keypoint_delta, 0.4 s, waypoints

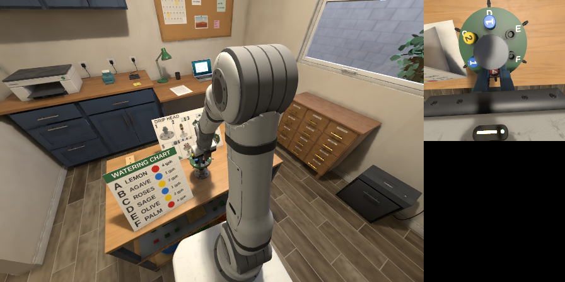R -44 572 476, -7 99 14, 87 -1 50, 16. Base. Camera 742, 0 68 73, 100 0 0

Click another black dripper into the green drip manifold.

R500499500487501492513501507 B500500500
